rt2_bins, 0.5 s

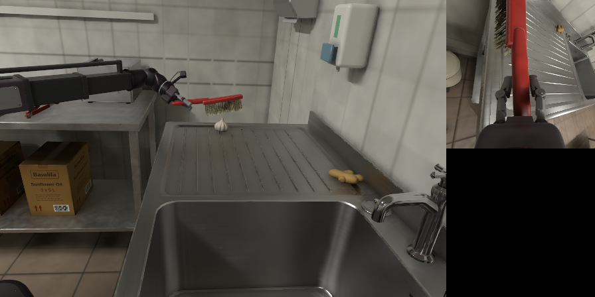R 886 -210 86, 29 -83 -47, -58 -55 60, 29. Camera 70 -1071 420, 71 58 -40, 65 -76 4

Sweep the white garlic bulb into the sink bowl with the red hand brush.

0 136 137 115 144 145 122 255
